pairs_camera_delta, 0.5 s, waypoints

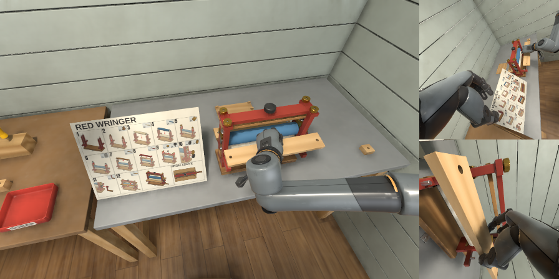R 214 27 649, 64 20 75, -18 -90 40, 32, tips 15 14 123, 26 79 125, 6 45 64, -14 43 57. L -351 -87 284, 0 63 78, -57 64 -51, 37, tips 17 -20 124, 26 -74 125, 6 -74 125, -13 -40 67. Base. Head 0 50. Camera 731, 0 -64 -77

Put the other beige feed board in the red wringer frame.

R: position x=-1 y=+17 z=+59 rotation rx=-0.1 ry=-0.2 rz=+0.3 grip=-15 thumb thumb_x=+5 thumb_y=+29 thumb_z=-6 index index_x=-2 index_y=-30 index_z=-8 middle middle_x=+0 middle_y=+0 middle_z=+0 ring ring_x=+0 ring_y=+0 ring_z=+0 | L: position x=+0 y=+0 z=+0 grip=+1 thumb thumb_x=+1 thumb_y=+0 thumb_z=+0 index index_x=+0 index_y=+0 index_z=+0 middle middle_x=+0 middle_y=+0 middle_z=+0 ring ring_x=+0 ring_y=+0 ring_z=+0 | base forward=+0 left=+0 turn_left=+0.0
